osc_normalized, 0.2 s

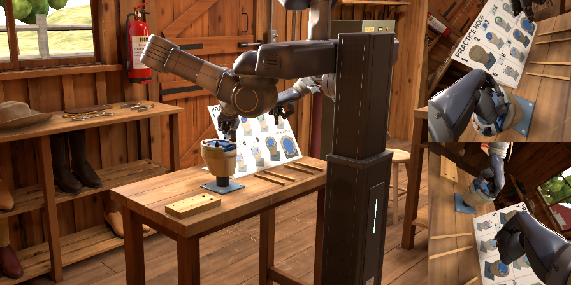R 370 -245 1018, 25 0 -97, 63 76 16, 0, tips 21 44 80, 17 48 125, 7 44 74, -10 40 66, -22 39 60. L 408 -42 969, 0 1 -100, -73 68 1, 3, tips 18 -33 106, 18 -58 108, 6 -44 65, -10 -41 58, -21 -40 53. Base. Camera -748 1137 1394, 71 -66 -25, -69 -73 -1

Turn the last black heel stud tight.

[0.000, 0.000, 0.000, 0.000, 0.000, 0.000, 1.00, 0.000, 0.000, 0.000, 0.000, 0.000, 0.000, 0.000, 0.000, 0.000, 0.000, 0.000, 0.000, 0.000, 0.000, 0.000, 0.006, -0.005, 0.000, 0.014, -0.004, -0.338, 1.00, 0.000, 0.013, 0.007, 0.000, -0.014, 0.006, 0.000, -0.006, 0.007, 0.000, 0.000, 0.000, 0.000, 0.000, 0.000, 0.000, 0.000, 0.000]
